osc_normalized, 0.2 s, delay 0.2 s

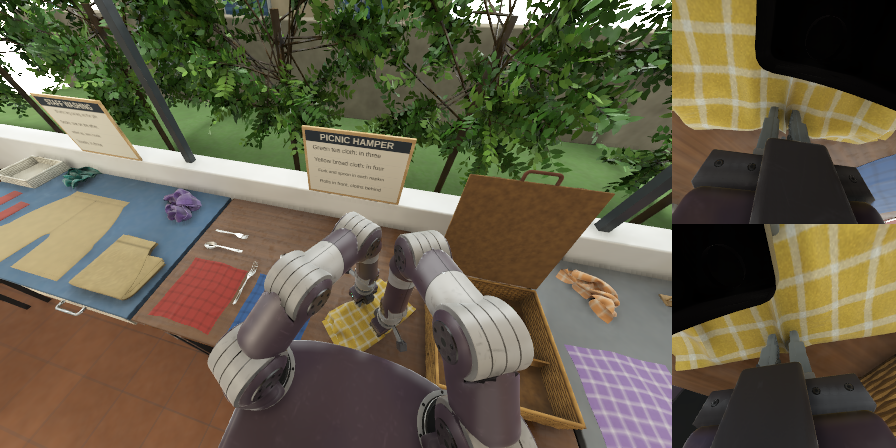R 307 -73 14, 1 1 -100, 70 -71 0, 18. L 395 19 15, 1 0 -100, -71 70 0, 18. Base. Head 15 48. Camera 16 20 878, 65 17 -74, 26 -97 0

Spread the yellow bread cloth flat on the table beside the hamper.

[0.004, 0.003, 0.000, -0.011, -0.010, 0.000, 0.86, 0.000, 0.004, 0.000, 0.000, 0.000, 0.000, 0.86, 0.000, 0.000, 0.000, 0.000, 0.000]
